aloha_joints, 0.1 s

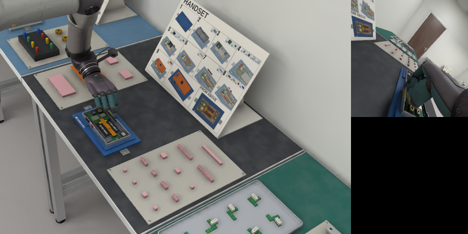R joints -4 94 35 74 89 -99 -10, 488 24 36, 0 -46 -89, -1 -89 46, 0, tips 21 44 80, 18 48 125, 6 44 74, -10 40 66, -22 39 60. Torso joints 865. Base. Camera -64 -952 979, 48 59 -64, 81 -58 7
[-0.065, 1.649, 0.605, 1.285, 1.560, -1.721, -0.179, 0.00, 0.021, 0.044, 0.080, 0.018, 0.048, 0.125, 0.006, 0.044, 0.074, -0.010, 0.040, 0.066, -0.022, 0.039, 0.060, 0.865, 0.000, 0.000, 0.000]

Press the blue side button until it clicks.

[-0.074, 1.673, 0.599, 1.258, 1.556, -1.709, -0.183, 0.00, 0.021, 0.044, 0.080, 0.017, 0.048, 0.124, 0.006, 0.044, 0.074, -0.010, 0.040, 0.066, -0.022, 0.039, 0.059, 0.864, 0.000, 0.000, 0.000]
